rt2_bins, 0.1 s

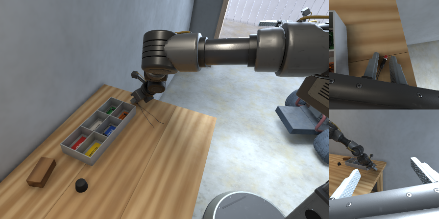R 464 -17 366, 45 89 -7, 88 -43 22, 110. L 615 494 17, 55 23 -80, 39 -92 0, 24. Camera -147 774 673, 65 -38 -66, -43 -90 10

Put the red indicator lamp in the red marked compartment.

0 128 128 128 128 128 128 0 128 128 128 128 128 128 241
